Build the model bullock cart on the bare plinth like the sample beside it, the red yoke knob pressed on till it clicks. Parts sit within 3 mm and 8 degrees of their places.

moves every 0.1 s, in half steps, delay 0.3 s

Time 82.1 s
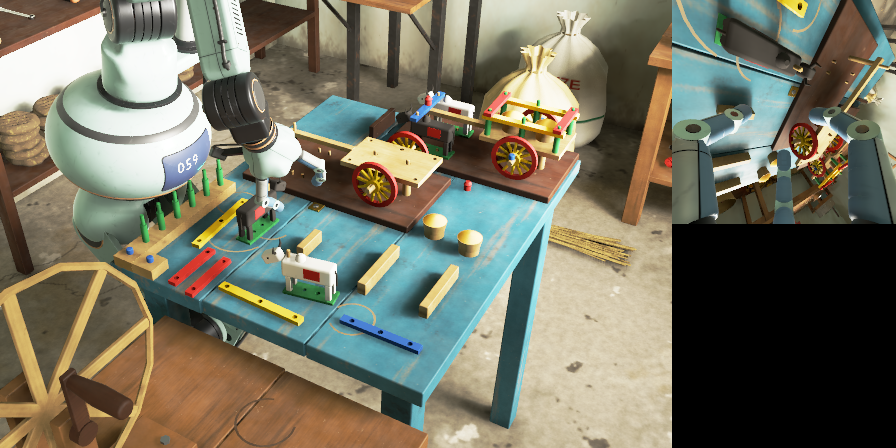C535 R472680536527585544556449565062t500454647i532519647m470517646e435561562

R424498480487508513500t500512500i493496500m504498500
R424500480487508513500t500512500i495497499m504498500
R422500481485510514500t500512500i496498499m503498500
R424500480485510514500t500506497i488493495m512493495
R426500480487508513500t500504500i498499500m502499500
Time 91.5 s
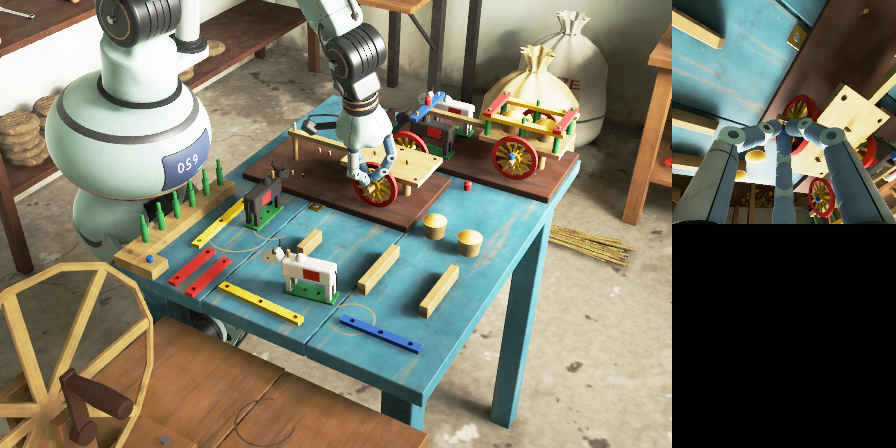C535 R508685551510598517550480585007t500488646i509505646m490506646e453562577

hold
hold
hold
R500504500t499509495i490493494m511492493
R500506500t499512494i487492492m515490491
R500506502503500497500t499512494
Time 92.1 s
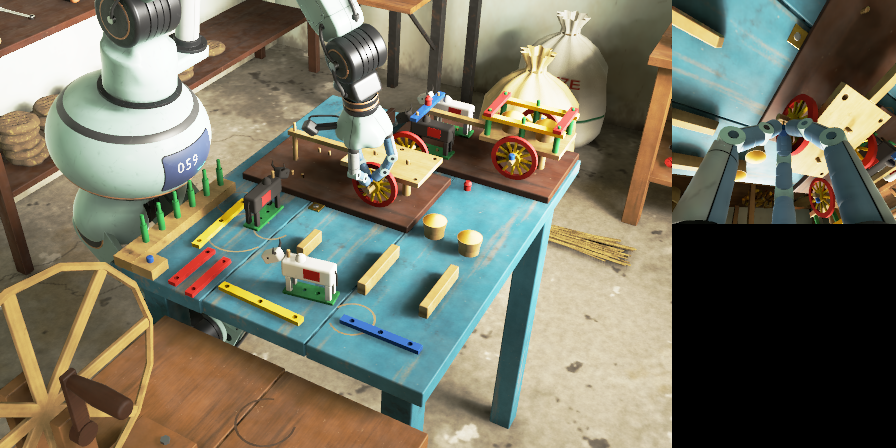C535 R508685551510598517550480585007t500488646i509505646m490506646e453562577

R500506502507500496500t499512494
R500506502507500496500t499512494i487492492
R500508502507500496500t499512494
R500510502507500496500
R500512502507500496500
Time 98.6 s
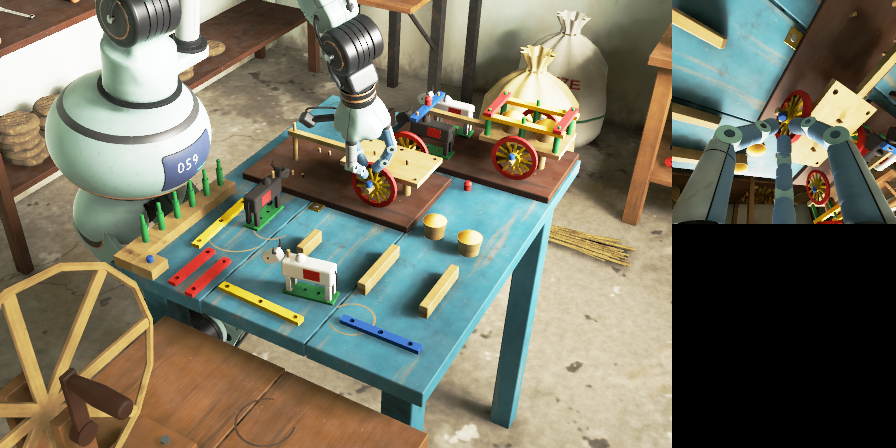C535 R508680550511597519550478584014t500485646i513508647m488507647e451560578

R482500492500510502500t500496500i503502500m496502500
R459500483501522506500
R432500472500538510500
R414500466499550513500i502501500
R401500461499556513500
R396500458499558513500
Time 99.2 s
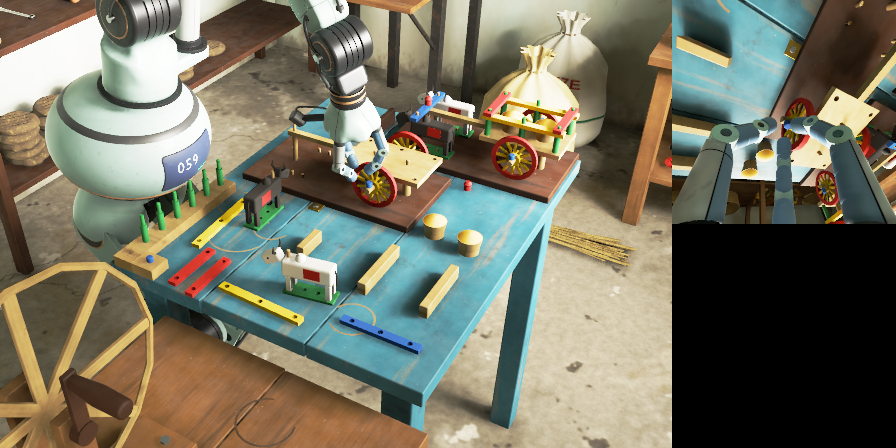C535 R500680547510598518563480575021t500481646i515509647m484509646e447558577

R397500460499558513500
R397500460499558513500
R397500460497560513500
R396500458497560513500
R396500458496560511500
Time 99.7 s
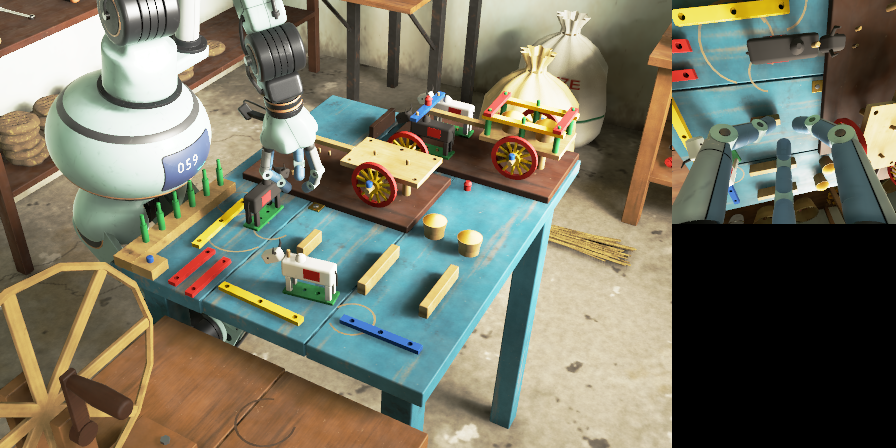C535 R472680536508599512594488531022t500481646i517510647m483509647e436553576

R396500458496560511500
R396500458496560509500
R396502458496560509500
R399510459495558507500
R403520460495556507500
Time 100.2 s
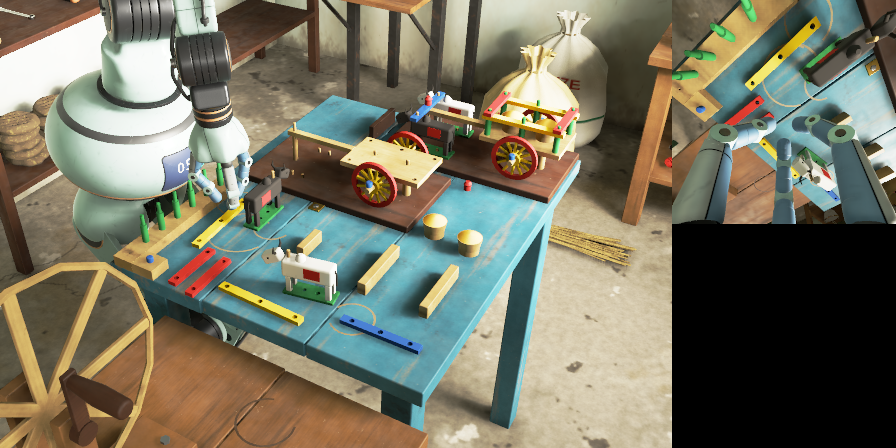C535 R444680524504600506597497475022t500481646i517510647m483509647e427550574

R414532464495550507500
R430540471495540505500
R457534483497524503500
R478520493497512503500
R491510496498506502500
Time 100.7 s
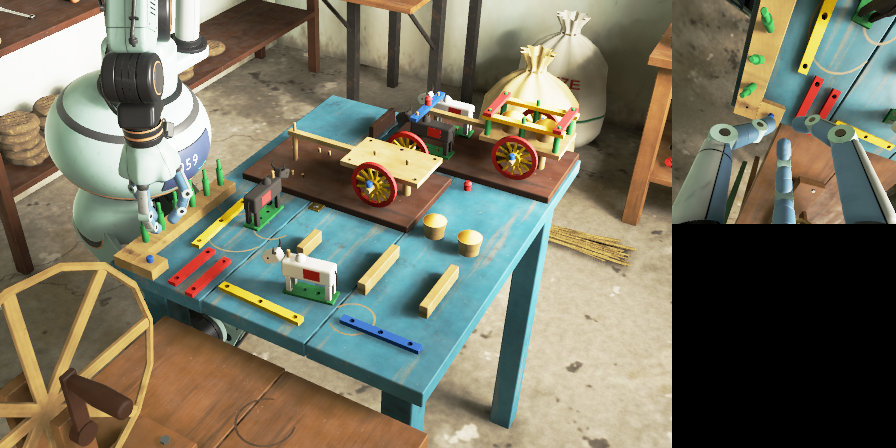C535 R419686515501600501574500433022t500481646i517510647m483509647e420553565

hold
hold
hold
hold
R502514500
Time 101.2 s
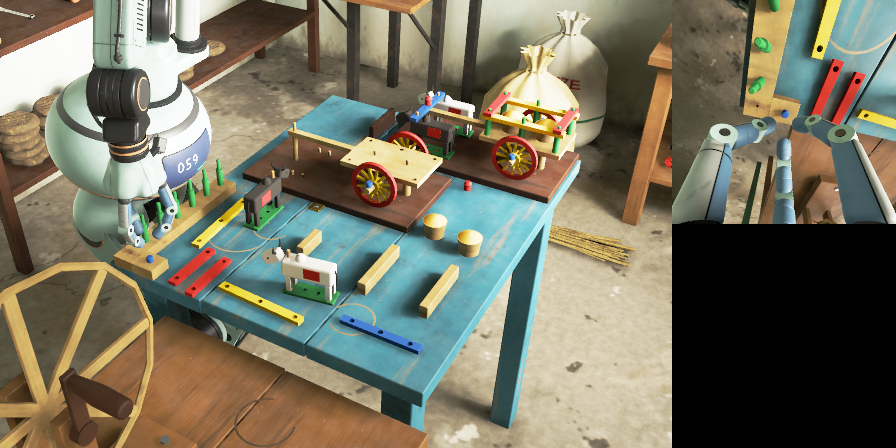C535 R416689513500600500570500428022t500481646i517510647m483509647e420555562

R502528498
R502532498
R502528500498500500500
R500526500
R500524500
R500522500
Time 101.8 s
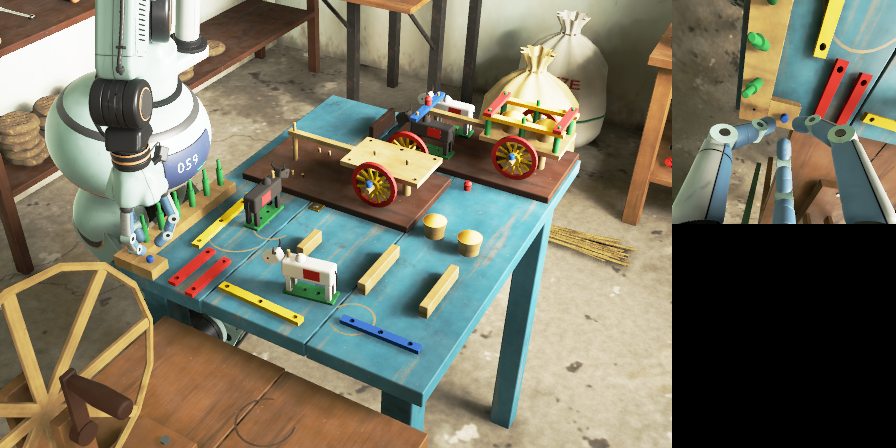C535 R417695513500600500570500428022t500481646i517510647m483509647e421558558

R500520500
hold
hold
hold
R500502500t500504500i496498500m504498500
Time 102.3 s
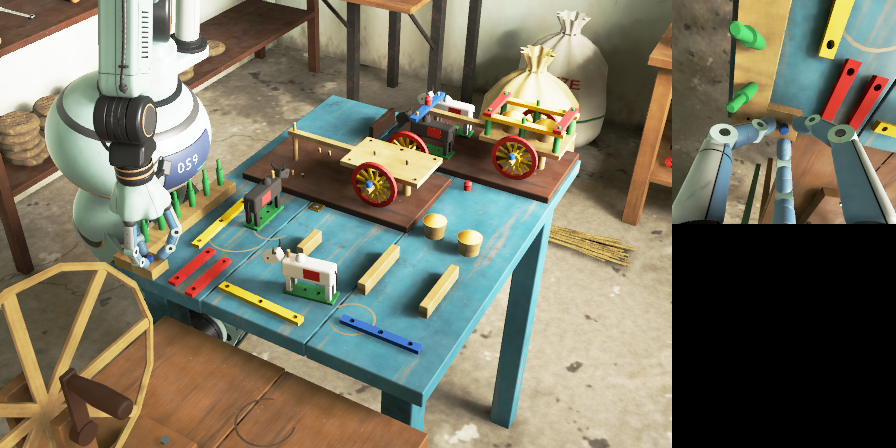C535 R417700513500600500570500428022t500481646i517510646m483509646e421561554

hold
Rt500504500i496498500m504498500
Rt500504500i496498500m504498500
Rt500504500i496498500m504498500
Rt500504500i496498500m504498500
Rt500504500i496498500m504498500
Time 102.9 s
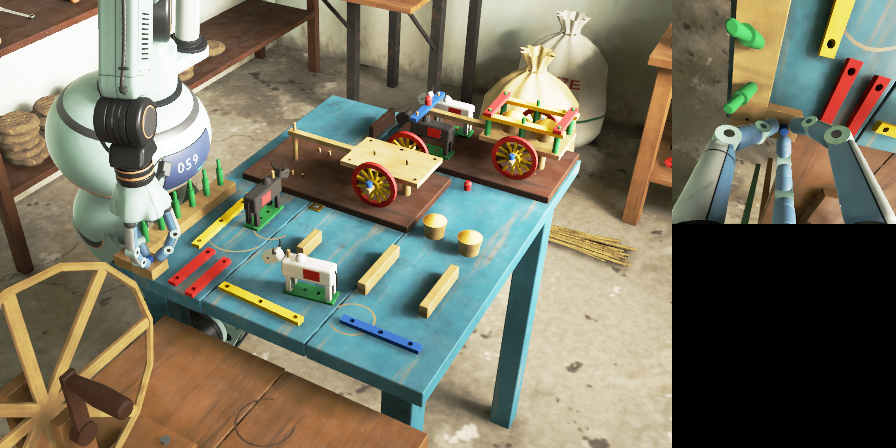C535 R417700513500600499570500428013t500486646i513507646m487507647e421561554

Rt500502499i497498498m503498498
Rt500505497i493496496m507496496
Rt500506497i492495495m508495495
Rt500506497
hold
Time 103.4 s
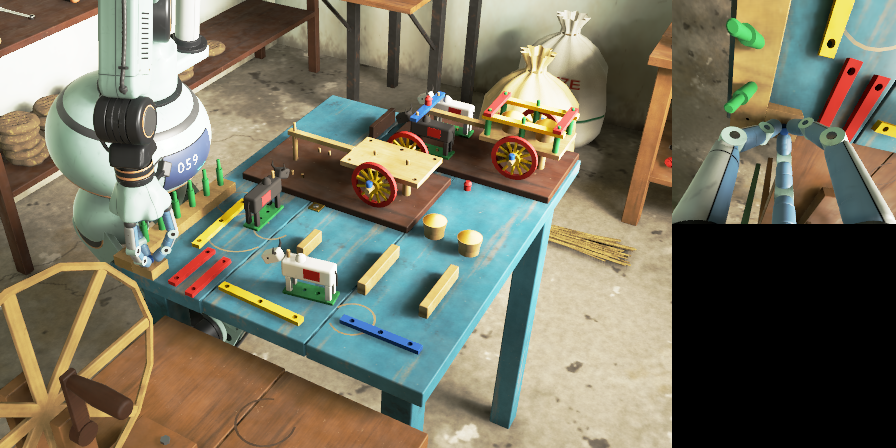C535 R417700513500600499570500428007t500488646i510506646m490506647e421561554

Rt500505497i493496496
hold
hold
R500486500
R500466500
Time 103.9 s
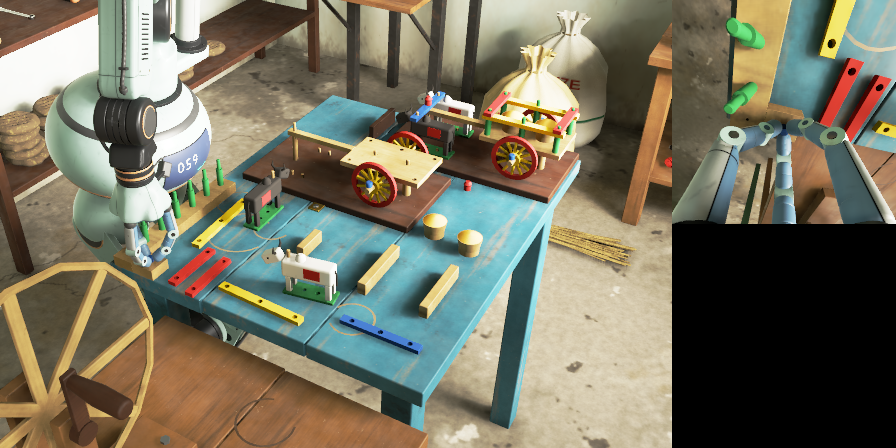C535 R417700513500600499570500428007t500488646i510506646m490505646e421561554

R500446500
R500432502
R500416502
R507404503500498500500
R526406517500494500500
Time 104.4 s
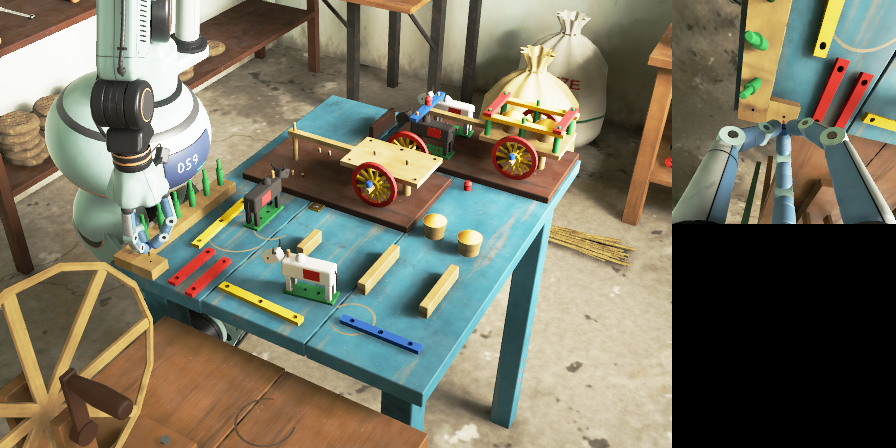C535 R417690513500600499570500428007t500488646i510506646m490505646e420555562

R551420534500490500500
R572450547498486502500
R585480557497484503500
R589496560498482502500
R592500561498482502500
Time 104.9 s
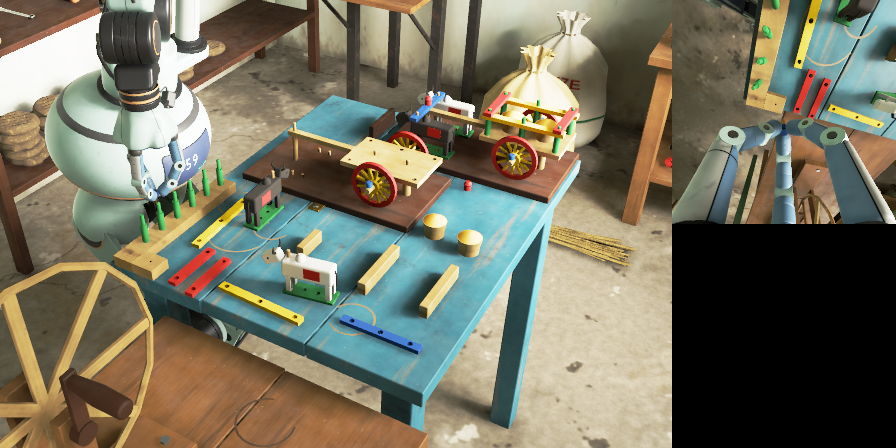C535 R427668520499600498575499433007t500488646i510506646m490505646e420545583

R591500559498482500500
R594500561498482500500
R594500561498482500500
R592502561498482502500
R592502561498482502500
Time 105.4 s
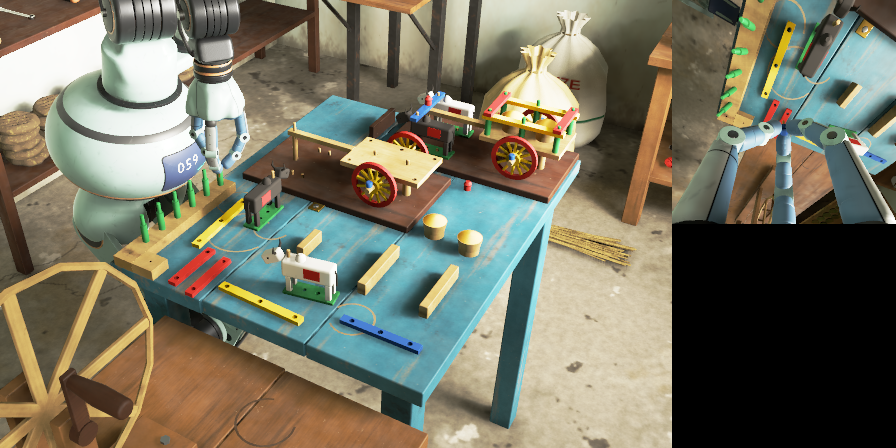C535 R451667536496600494585500447007t500488646i510506646m490505646e423543593

R594502561498482502500
R594502561498482502500
R594502563498482502500
R594502563500482502500
R594500561500482502500
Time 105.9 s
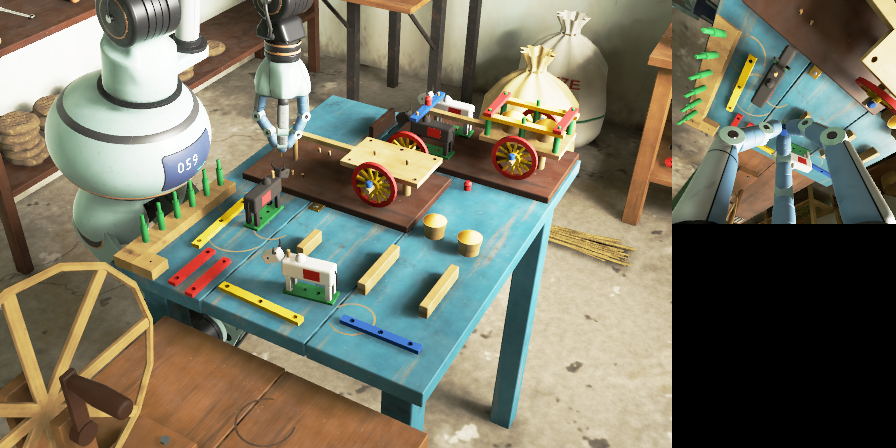C535 R476667552494599491592502462007t500488646i510506646m490505646e429544595

R589502560498482502500
R590502562498482502500
R592502561498484502500
R594502561498484502500
R594502561498482502500
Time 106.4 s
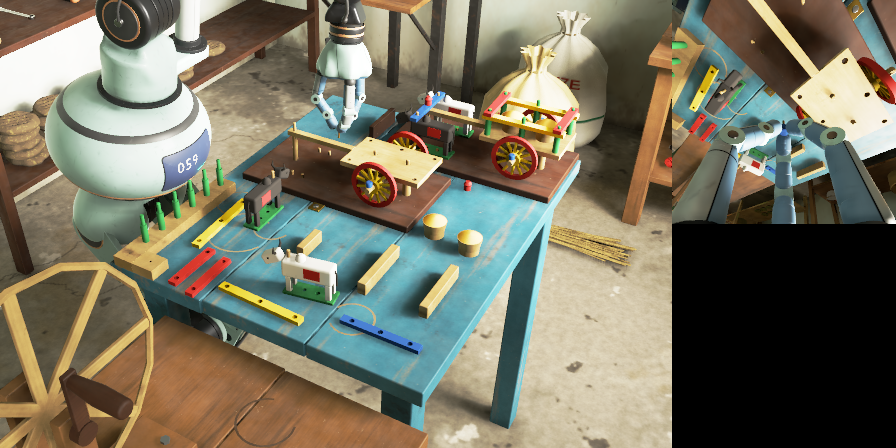C535 R501667569492599487597505478007t500488646i510506646m490505646e442549596

R590504562499482504500
R585516559499482504500
R580534554500484502500
R555556537500490502500
R529566518500494500500
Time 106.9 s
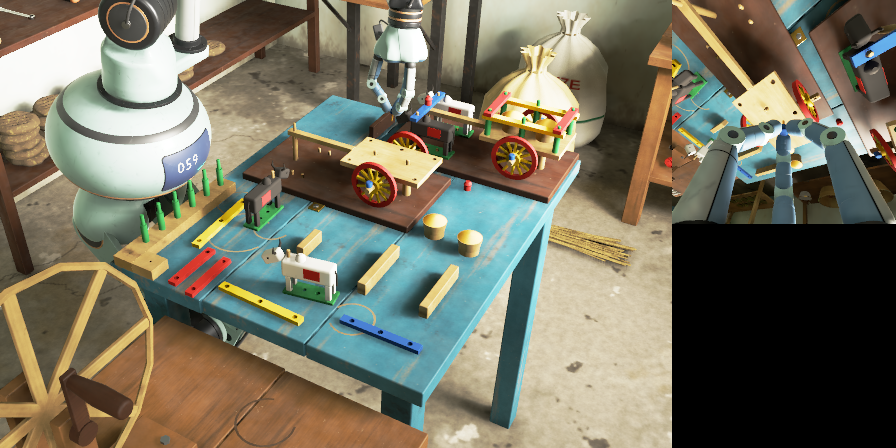C535 R525669585490598484599509493007t500488646i510506646m490505646e459559600

R512554508
R502530502
R500512498
R500504498i494495496m508497496
hold
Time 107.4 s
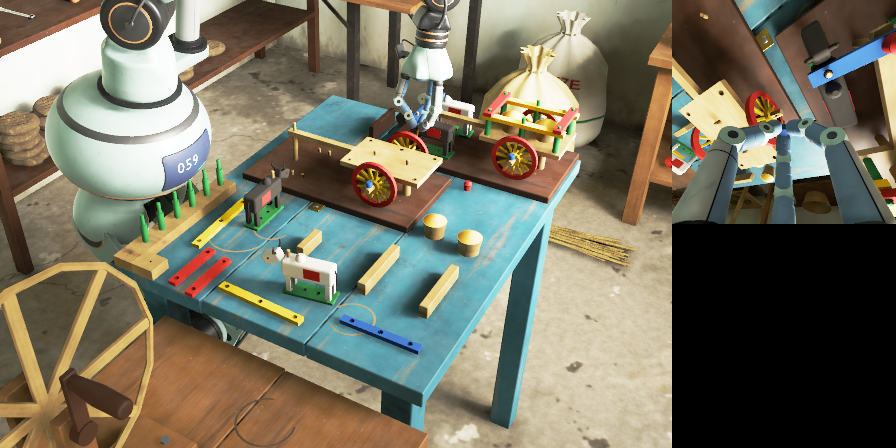C535 R534682591490598484600510499007t500488646i510506646m490505646e470569602

hold
hold
R493502497
R489504496
R487504495
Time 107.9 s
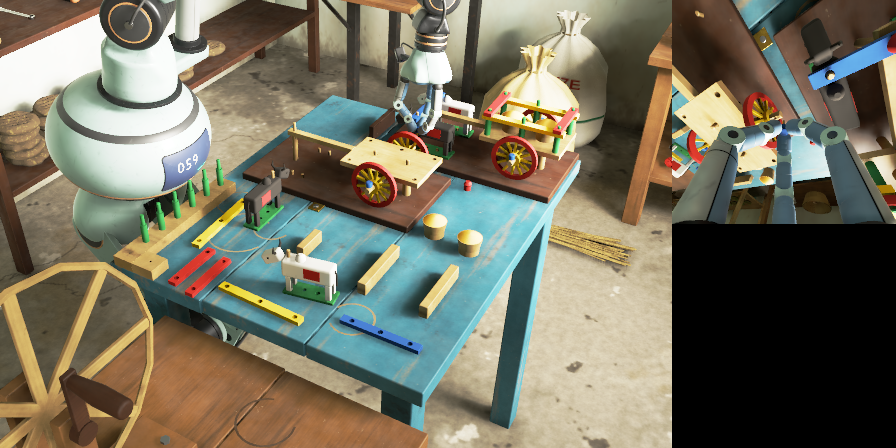C535 R534682590491598484600509499007t500488646i511505646m491506646e470569602

R487504495498502500500
R491506496
R499506496500500500500
R501506496i492497496m507495496
R502504498
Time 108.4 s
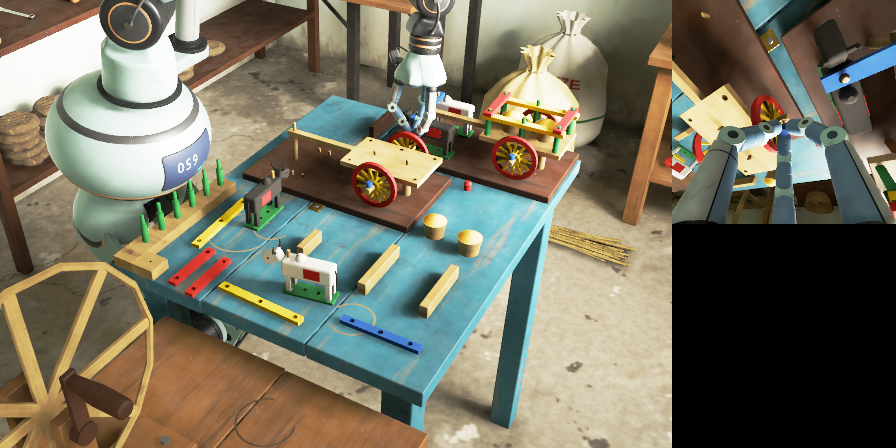C535 R531684589490598483600509498007t500488646i511505646m491506646e469568602

R502502498
R502502500
R500502498
hold
R500502498
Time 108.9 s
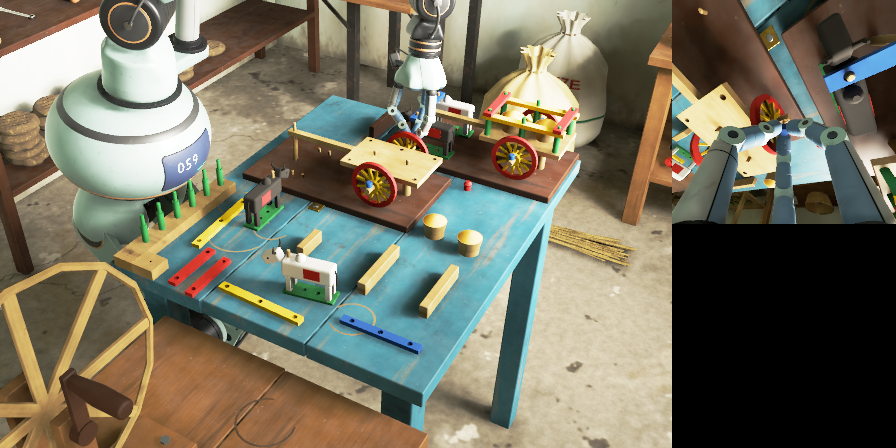C535 R531685588490598483600509498007t500488646i510506646m490505646e470568601

R502502500
hold
R500500500
hold
hold
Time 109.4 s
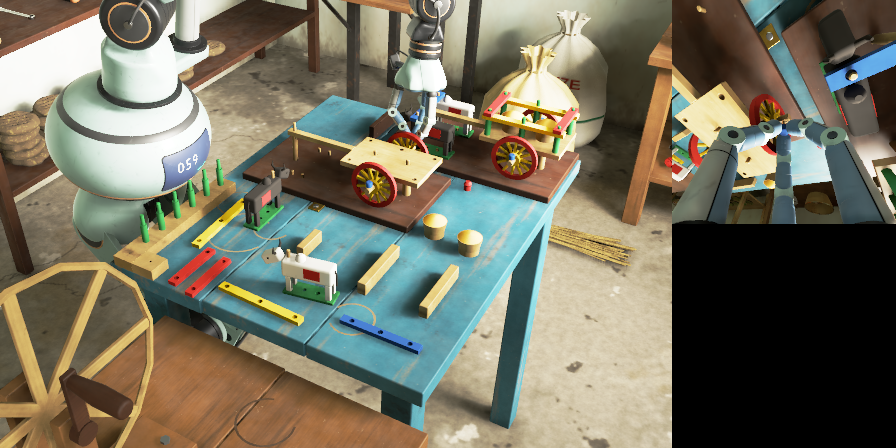C535 R531685588490598483600509498007t500488646i510506646m490505646e470569601

hold
hold
R500504500t500508496i489493493m511494493
R500506500t500511495i486491491m515492491
R498506500497500503500i485491491
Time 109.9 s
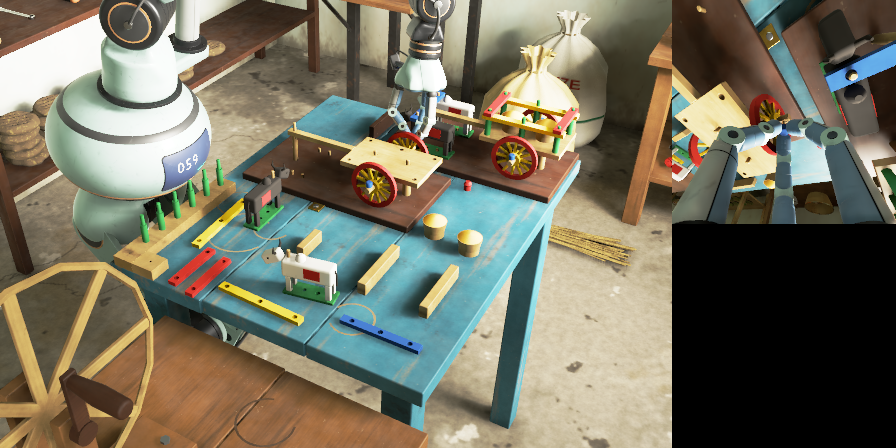C535 R531685588490598483600509498007t500488646i510506646m490505646e470569601

R498506498493500504500t500511494
R498508498493500504500m514492491
R498508500493500504500
R498510500493500504500
R498512498493500506500
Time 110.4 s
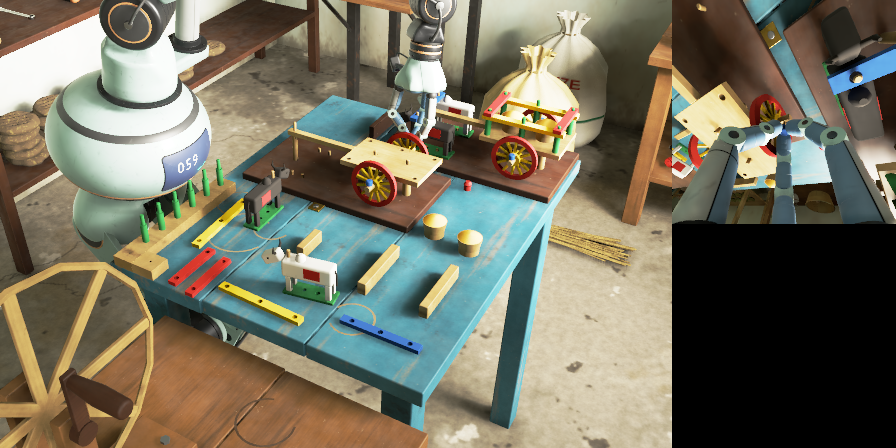C535 R531686588489597479599511498005t500489646i510505646m491505646e471570602

R498512498495500505500
R498512498495500503500
hold
R498510498
hold
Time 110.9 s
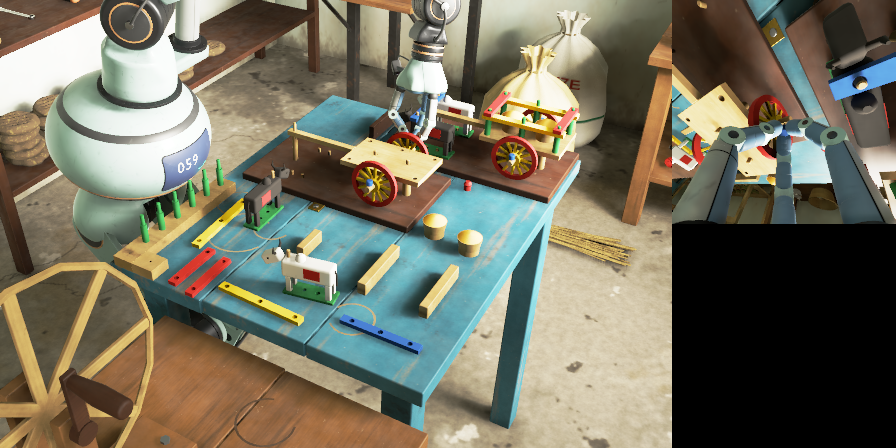C535 R531687588486595474599514497005t500489645i510505645m491505645e473572604

hold
R498504498t500506497i492496496m507496496
R498500500t500501500i499500500m501500500
Rt500498500i502501500m498501500
R500502500
R500500502
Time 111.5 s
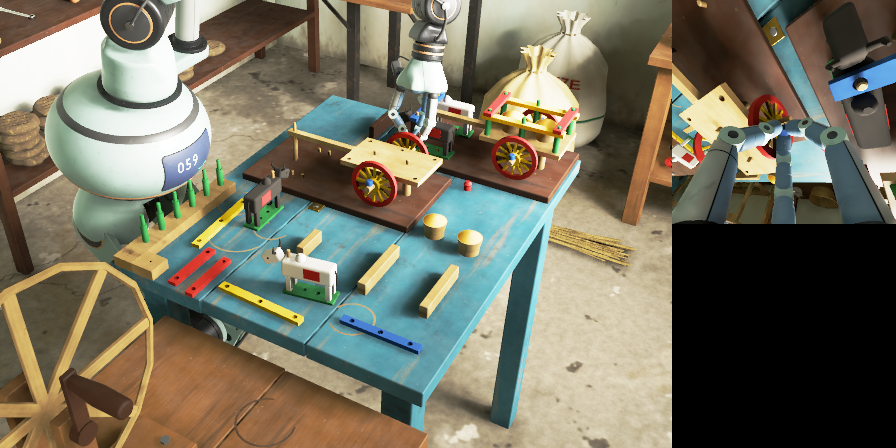C535 R531687588485595473599515497007t500488646i510506646m490505646e473572604

R500496502
R500492502m501500500
R502490500502500500500
R502488500505500497500
R500486498507500496500
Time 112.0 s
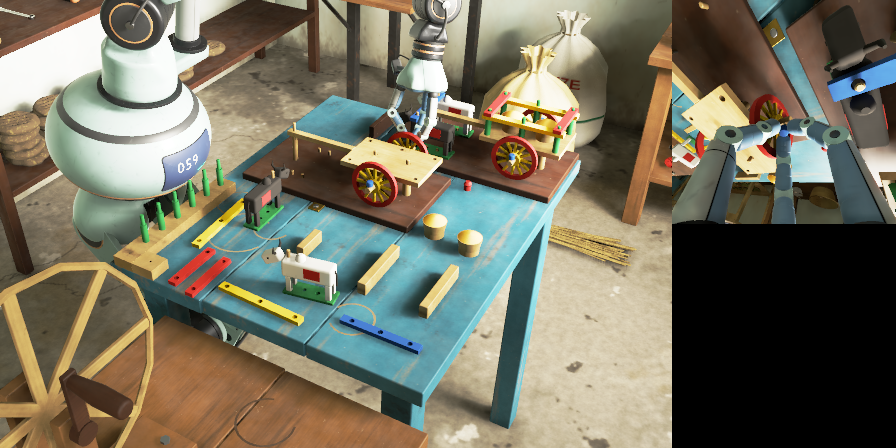C535 R531686589485595473599515497011t500486646i512506645m488506646e473572604

R498484498509500496500m499500500
R498488500509500494500t500499501i501501501m498501501
R500494500
Rt500499501
Rt500499500i501501500m499501500
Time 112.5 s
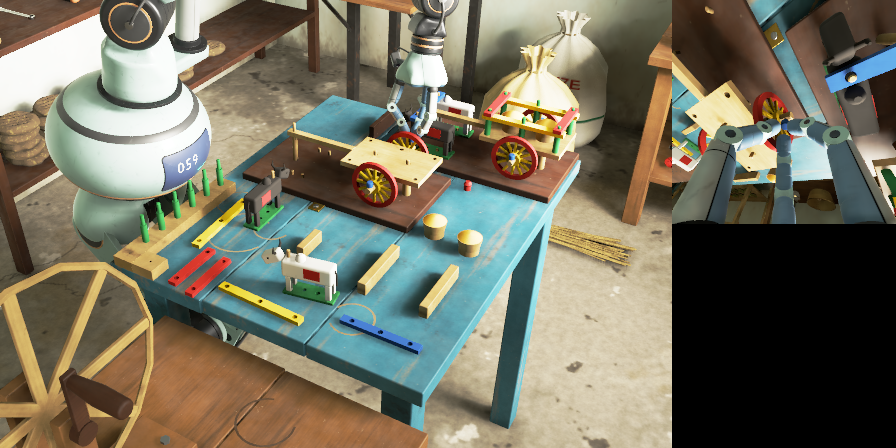C535 R531683589489597480599511498011t500486646i512506646m489506646e470568603

R500500500i501501500
Rt500505500i496498500m504498500
R500502500t500505500i497498500
R500504500t500505500i496498500m504498500
R500506498t500505500i496498500m505497500
R498506498t500505500i496498500m505497500
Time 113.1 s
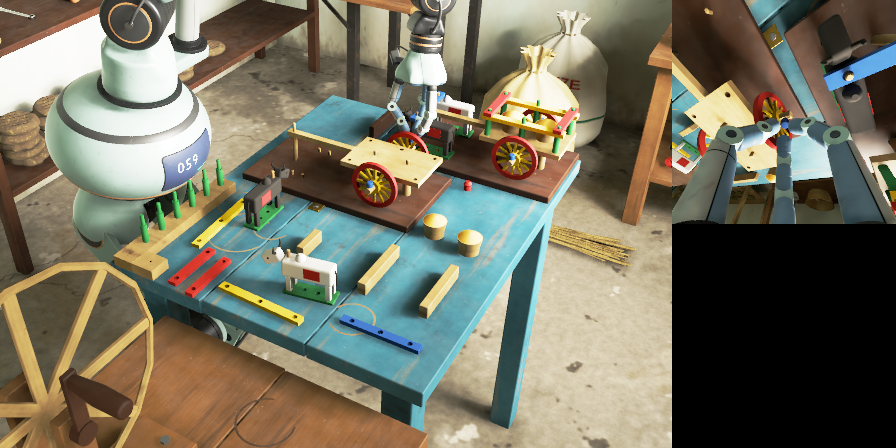C535 R531683589489597480599511498008t500489647i511506646m489506647e470568602

R498506498t500505500i496497500m505497500
R500508498i496497500
R500510498t500505498i495497498m506496497
R499512496t500510495i489493493m513492492
R497516497i488493493
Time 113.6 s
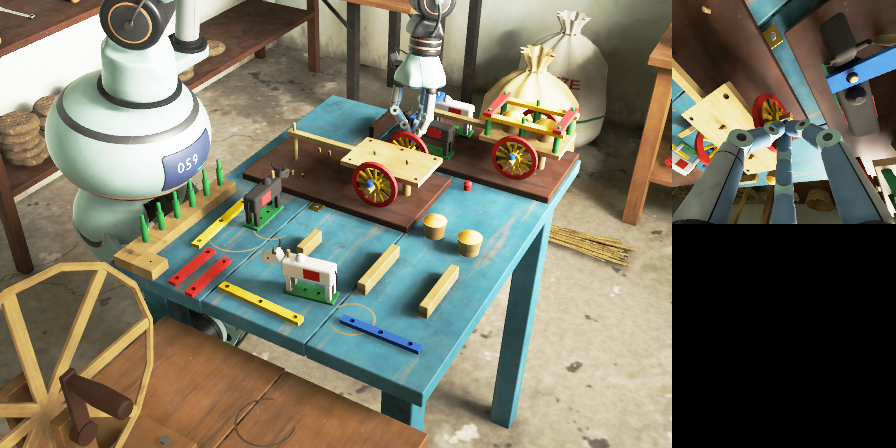C535 R530685588489597480599511498000t500493648i507505648m493504648e470569602

R498518498i489494493
R498520498t500511494i488493493m514493492
R498522498t500512494i487493492m515492491
R498524498t500512493i486492491m516491490
R498522498t500513493i485491490m517490489
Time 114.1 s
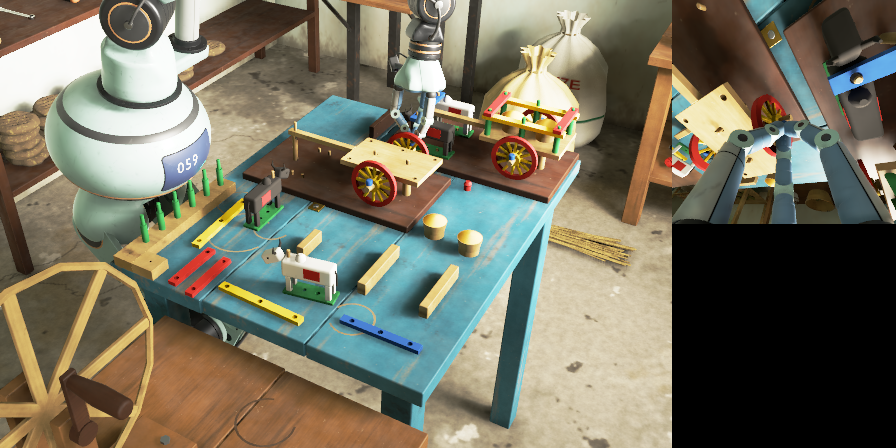C535 R531686588490597480599510498000t500494647i506504647m494503648e471569602

R496522499t500514492i484491490m518490488
Rt500515492i483490489m519489487
Rt500515491i483490488m520489486
Rt500516490i482489487m521488485
R496518499
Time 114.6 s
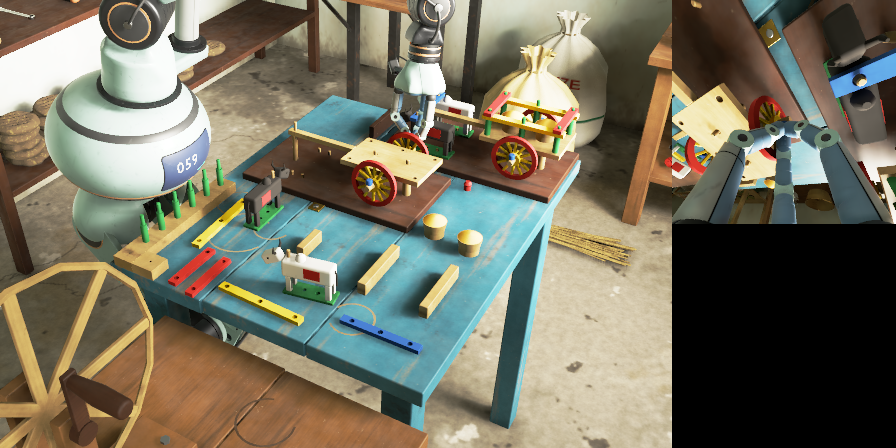C535 R531687588490597480599510498000t500494647i506503646m494503647e471570602

R498508500t500510493i487493491m515492489
R498494502t500499498i498499497m503499496
R501478504t500492500i506504500m494504499
R501464506t500492500i507504501m493504500
R501468504t500494501
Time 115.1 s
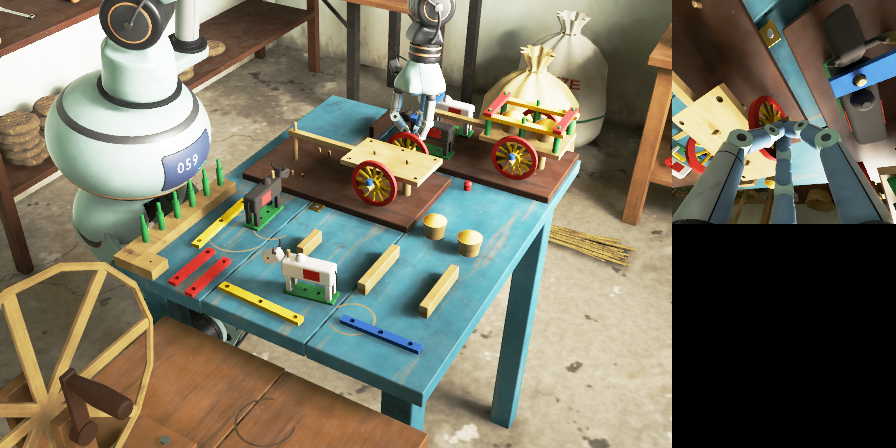C535 R531687588489597480599511498000t500493646i506504646m494503647e471570602

R500480502
R502490502
hold
hold
hold
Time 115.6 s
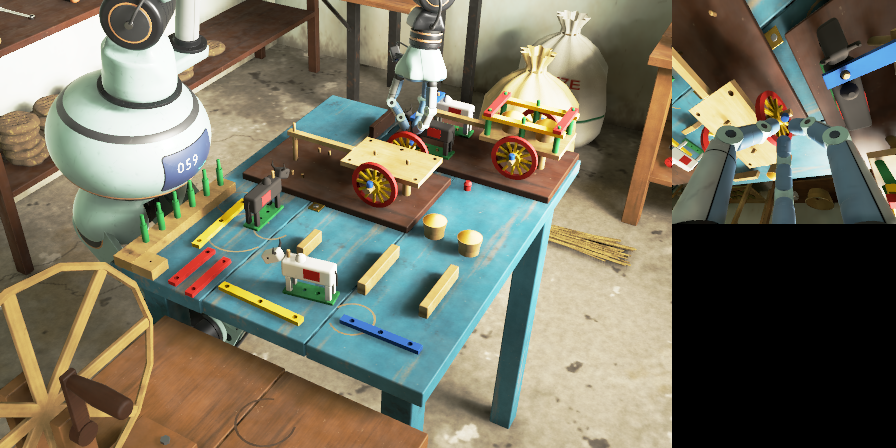C535 R531680589489597480599511498013t500485647i513507647m487507646e469567603

hold
R505490485502504500500t500488500i510506500m490506500
R511480467503506497500t500480500i518510500m483510500
R517484441505512495500i516509500
R525492421505516493500
R530498407506518492500
R531500403506518492500
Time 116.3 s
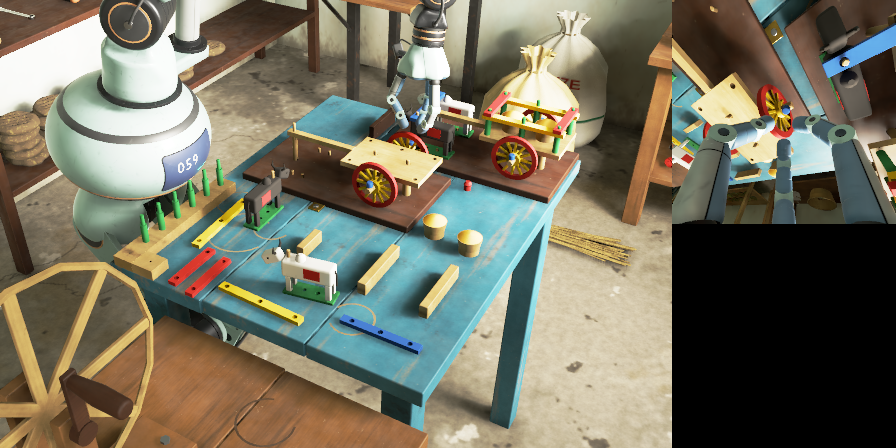C535 R533678584490598482599509495040t500471647i524514647m476513647e468567599

R531500401506520492500
R533502398506520492500
R533504398506520492500
R531508401506520492500
R530520405506518492500
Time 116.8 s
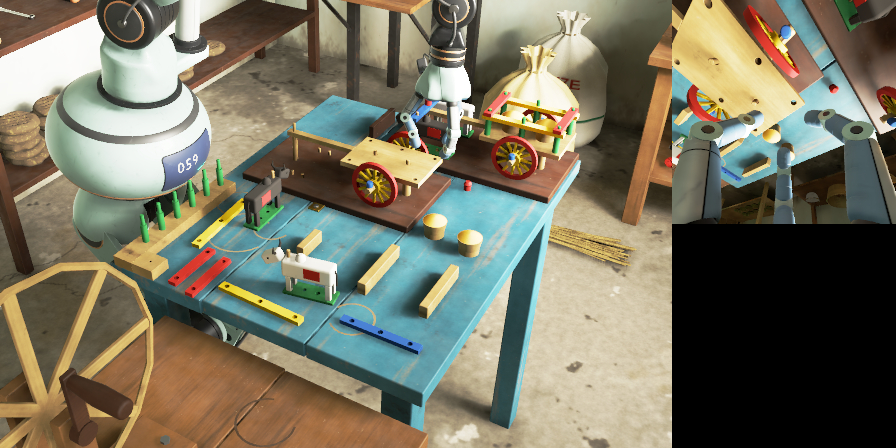C535 R541677559494599490597504477053t500465647i530517647m470517647e472575586

R529534411507518494500
R524540425507516494500
R517542441505512495500
R511530465
R507516484500502498500
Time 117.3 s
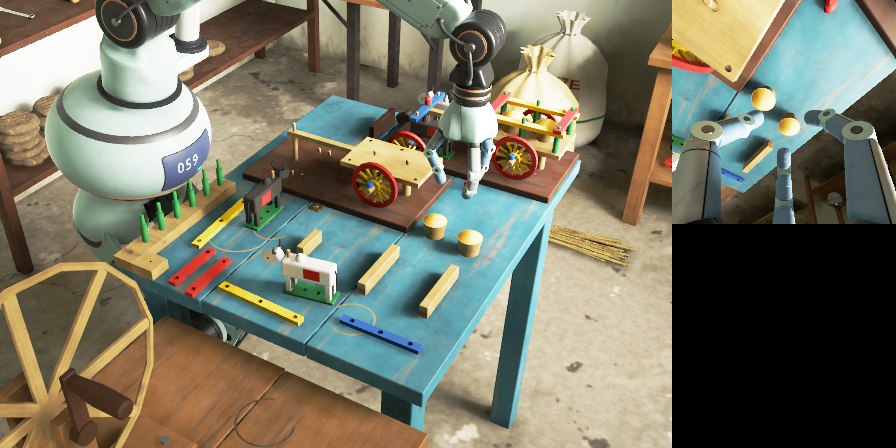C535 R549682533498600498592501461053t500465647i530517647m470517647e478594572

R503506493
R502502498500502500500
hold
hold
hold
